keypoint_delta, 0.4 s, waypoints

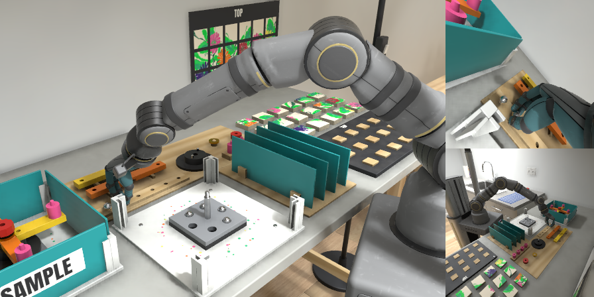R -204 462 730, 0 100 0, -75 0 66, 9, tips 13 28 104, 20 48 105, 5 51 105. Base. Camera 478, 0 43 90, 100 0 0

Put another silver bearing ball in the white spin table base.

R527473483492500505506500493t500506499i499496499m500496498 B500500500
